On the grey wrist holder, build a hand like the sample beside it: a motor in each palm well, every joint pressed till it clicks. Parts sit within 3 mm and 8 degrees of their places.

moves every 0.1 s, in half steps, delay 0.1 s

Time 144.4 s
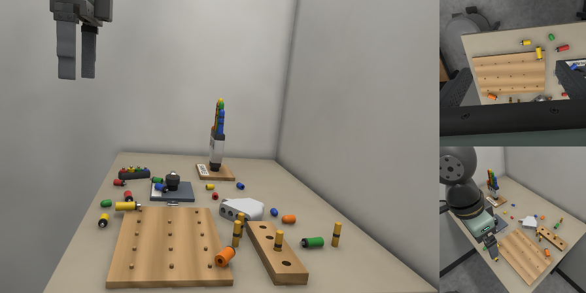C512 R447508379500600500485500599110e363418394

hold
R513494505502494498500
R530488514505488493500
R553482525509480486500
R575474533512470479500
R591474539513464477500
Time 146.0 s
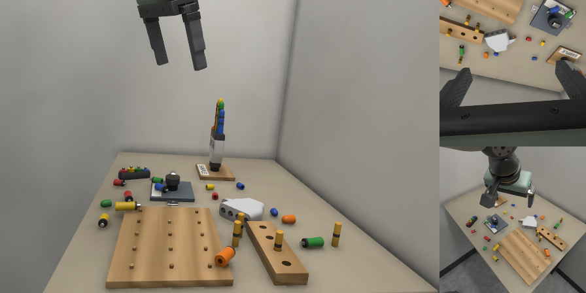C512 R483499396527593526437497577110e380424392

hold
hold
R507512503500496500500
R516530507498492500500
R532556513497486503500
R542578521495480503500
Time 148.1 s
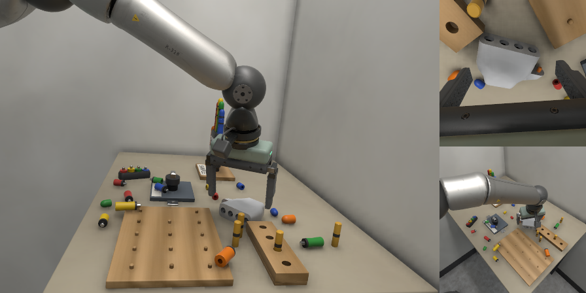C512 R517562410509597524406500535110e428470393

hold
hold
hold
R500500498
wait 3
R502504498
R502510498
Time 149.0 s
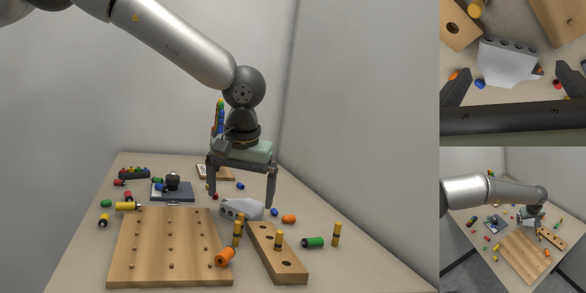C512 R517562410509597524406500535110e428470393

R502518500
R502522502
R503528503
R501532506
R501526506
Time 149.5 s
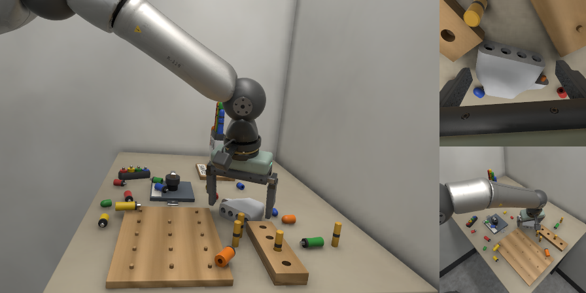C512 R517568410509597524406500535110e430473393

R501518504
R500510500
hold
hold
R500500500500500500460
R500500500500500500460
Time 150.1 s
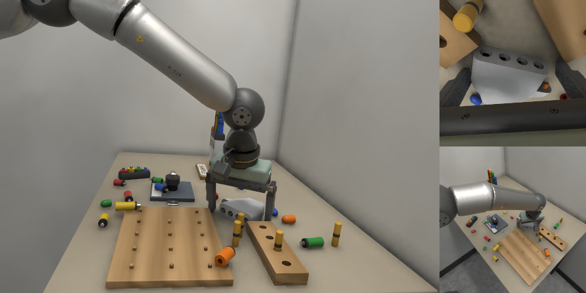C512 R517572411509597524406500535110e431476393

R502500500500500500460
R500500500500500500490
R500500500500500500490
R500500500500500500490
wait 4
R500490500
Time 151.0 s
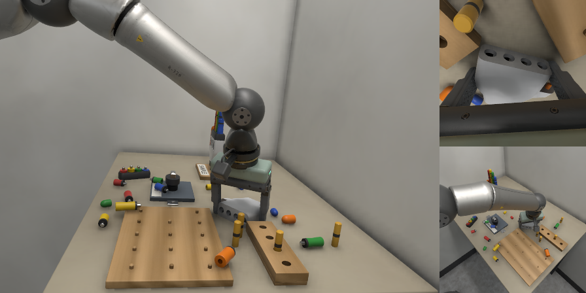C512 R517572411509597524406500535088e431476393

R500480500
R498470500500508500500
R497468503500518500500
R495472507500532500500
R492484512500546500500
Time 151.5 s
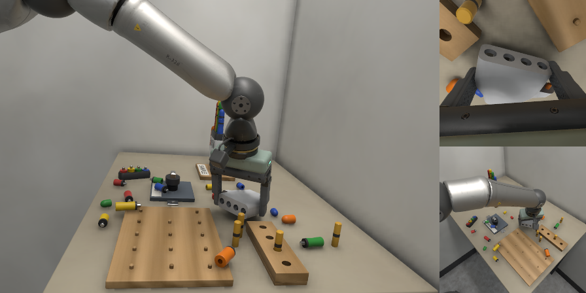C512 R517565411511597523410500544088e428469395

R490492512500556500500
R489496513500560500500
R488502511500560500500
R490508510500556500500e487484552
R493512508500542500500
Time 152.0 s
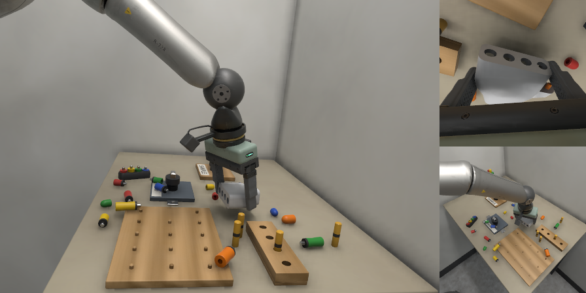C512 R514564414522597514447500585088e423461406

R493518506500526500500
R496520501500514500500
R500516500
R500508500
hold
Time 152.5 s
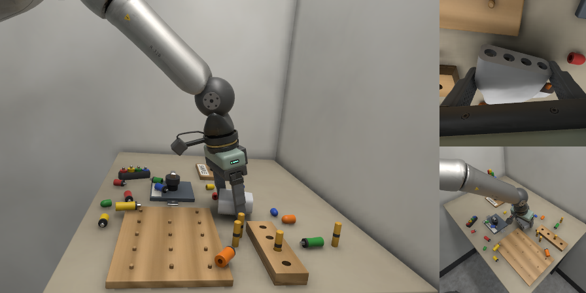C512 R513569415524597510463500593088e423462410

hold
R500506500
R500512500
R500512500
R500508500
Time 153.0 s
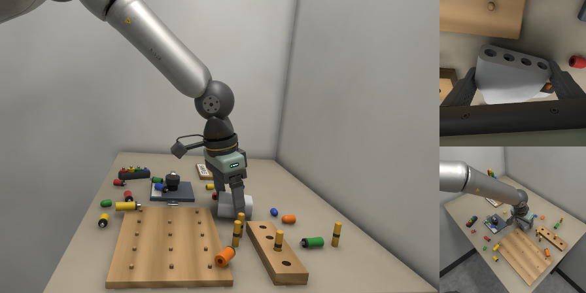C512 R513570415524597510463500593088e424463410

R500506500
R500502500500500500512
hold
hold
hold
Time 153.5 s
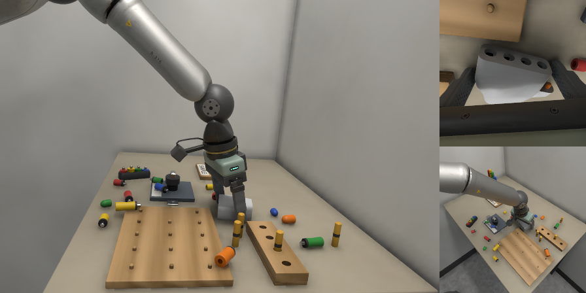C512 R513571415524597510463500593100e424464410

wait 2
R498488500
R496474499
R496454499
R498440498498496500500
R500446500487480499500
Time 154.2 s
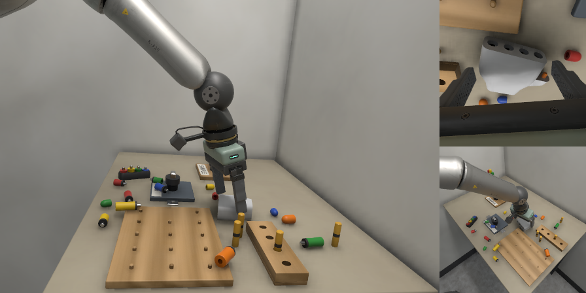C512 R512564415524597510462500593100e422460410

R507458503476464495496
R511468504468454495500
R511472502464448494500
R511478502464446494500
R508478500466446493500
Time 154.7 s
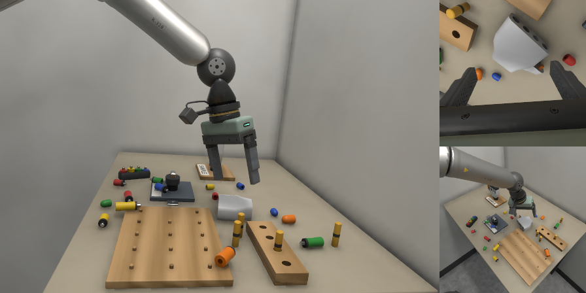C512 R514553416528596494430524567096e418456415

R506480501466446493500
R504484501464446494500
R502488500464448494500
R500490500466448493500
R496492501466446493500
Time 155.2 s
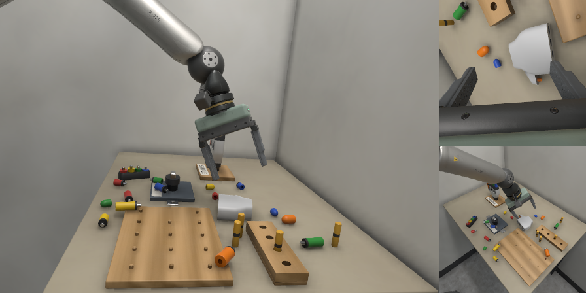C512 R516549416541589480411543512096e414452420

R494498499464446494500
R491502498464446494500
R487504499466448493500
R485508499466448493500
R484512500466446493500
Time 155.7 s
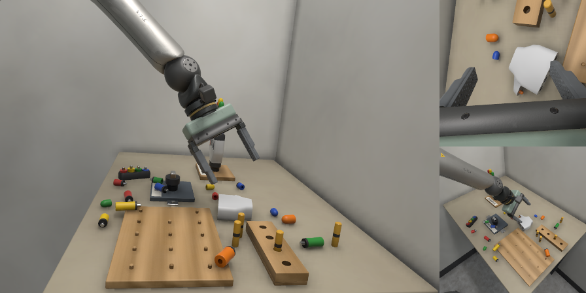C512 R513549415560577478426541446096e407448428

R479518498466446493500
R477520497464448494500
R475522499464448494500e475548598
R473522500466448493500e478560593
R473522498468448493500e483572588
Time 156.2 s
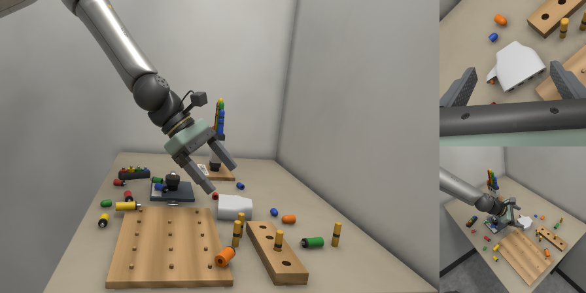C512 R506555415573567488468519407096e400458451

R476524501468452495500
R487526499476464495500
R500528498485476495500
R508524498
R510518500498498500500
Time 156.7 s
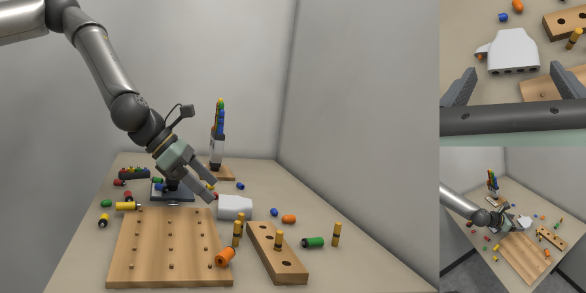C512 R503561415578563498498500400096e400472463

hold
hold
R500500500
hold
hold
R506502501
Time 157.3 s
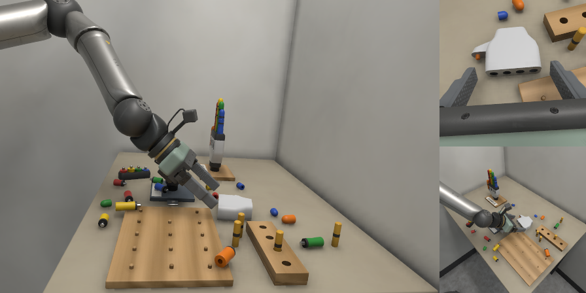C512 R504563415578563498498500400096e401475463

R512504499
R516510497502500498500
R518516496
R520524498500500500500
R522526499
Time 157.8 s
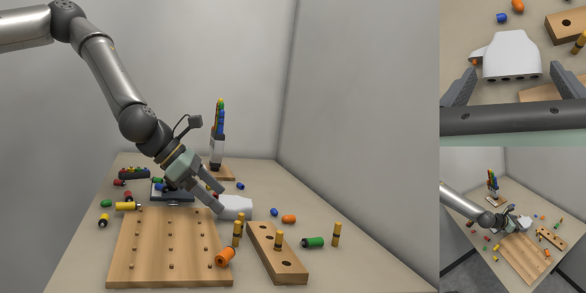C512 R509567414578562499498501400096e405479462

R518522500
R513516501
R506510501
hold
hold
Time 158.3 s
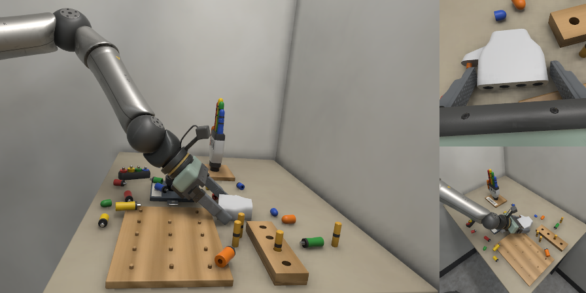C512 R512570414578562498498501400096e407483461

R502500500500500500460
R502500500500500500460
R500500500500500500460
R500500500500500500490
R500500500500500500490
R500500500500500500490
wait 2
R500490500
R498478500
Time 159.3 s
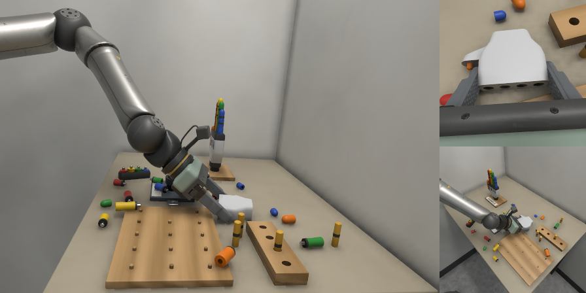C512 R512570414578563498498501400079e407483461

R495466503495504503500
R489462507488510509500
R482470510483514516500
R478480511482514518500
R477482509480516519500
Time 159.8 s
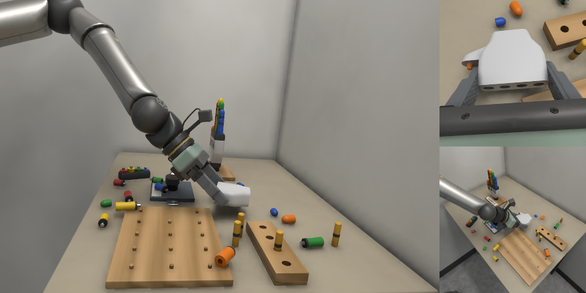C512 R509562416572568486490490401079e402466457

R480484511482516520500
R484478512486512521500
R484474510490510521500
R480480513491510523500
R479488515489510525500
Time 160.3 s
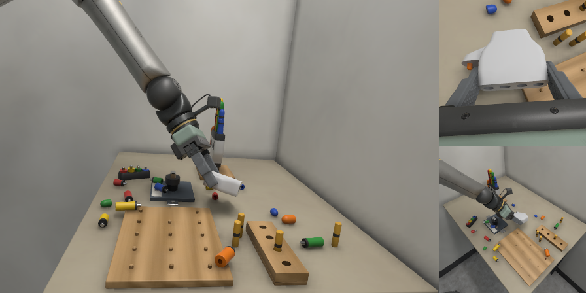C512 R503557419554577467482473406079e407448429

R471486517489514535500
R460478523492516549500
R455476528497514560500
R454476531504512565500
R454478533510508565500
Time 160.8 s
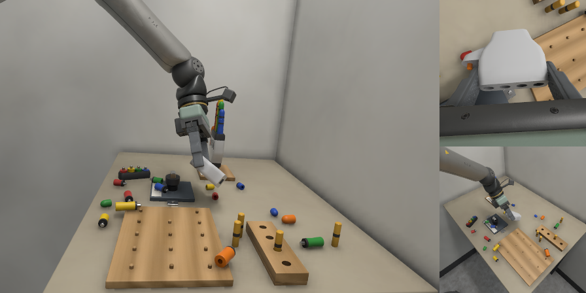C512 R495551424519588457484459410079e413451421

R456480532516504562500
R460482533524500560500
R462482533530496559500
R464482531531494557500
R466482530534492552500
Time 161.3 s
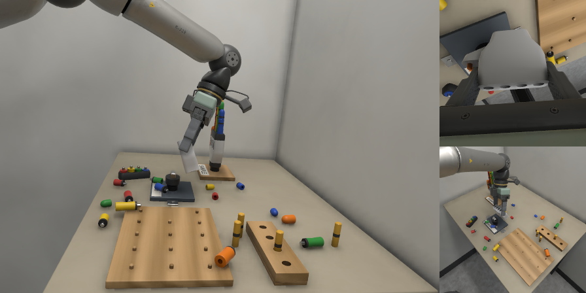C512 R482544434460588476507476403079e426470415

R472490523530492541500
R483502514523494528500
R490510510512496516500
R495516505503498505500
R498512502
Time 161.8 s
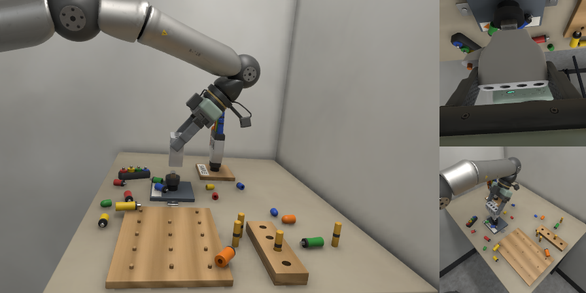C512 R477543439437577490516500401079e431480413

R500506500500500500500
hold
hold
R498508498
R495516497
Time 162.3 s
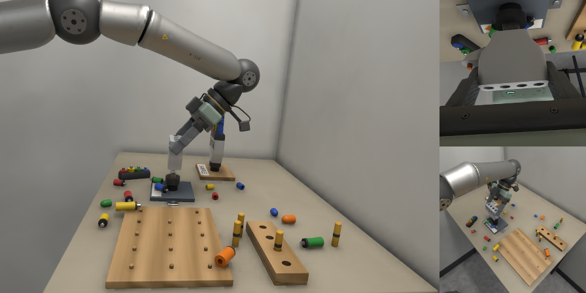C512 R477545439437577490516500401079e431481413

R497516497
R500516498
R500522500
R500530500
R500534500
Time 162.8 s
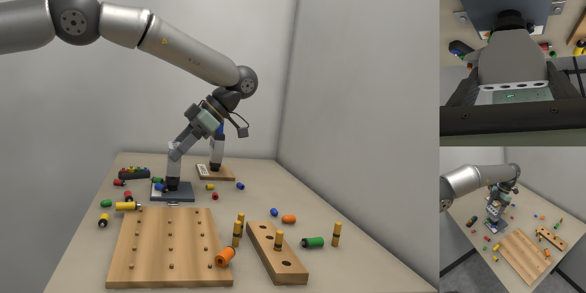C512 R476550439437577490516500401079e432482413

R498538500
R498542500
hold
R504502501
R504502501500500500500
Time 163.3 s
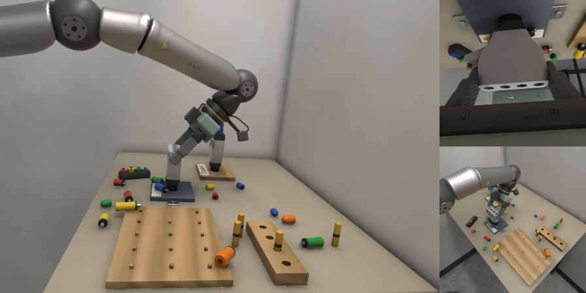C512 R476551439437577489516500401079e432483413

hold
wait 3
R504500501
hold
R502498502
hold
